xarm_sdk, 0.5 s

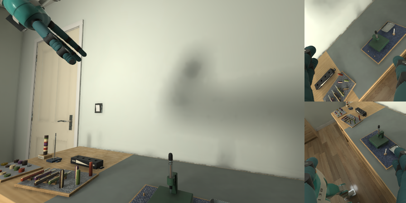R 341 -98 1199, 22 83 -52, 91 -36 -19, 126, tips 0 -75 146, 12 74 147, -12 74 147. L 378 385 1254, 76 -24 -60, -57 -70 -43, 126, tips 0 75 145, 12 -74 147, -12 -74 147. Base. Head 29 -5. Camera 184 43 1105, 87 49 8, 49 -87 0
right.set_servo_cartesian([340.6, -98.4, 1199.4, -159.5, -56.4, 51.1])
right.set_gripper_position(850)
right.move_thumb(0.0, -74.9, 145.6)
right.move_index(11.5, 73.6, 146.7)
right.move_middle(-11.5, 73.6, 146.7)
left.set_servo_cartesian([377.6, 385.4, 1254.0, -144.3, -42.2, -64.6])
left.set_gripper_position(850)
left.move_thumb(0.0, 75.2, 145.4)
left.move_index(11.5, -74.1, 146.5)
left.move_middle(-11.5, -74.1, 146.5)
base.move(0.0, 0.0, 0.0)
head.move(29.2, -4.8)

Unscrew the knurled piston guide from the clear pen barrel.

right.set_servo_cartesian([343.3, -98.2, 1194.5, -158.5, -56.0, 50.3])
left.set_servo_cartesian([380.3, 385.7, 1249.0, -144.9, -42.0, -64.0])
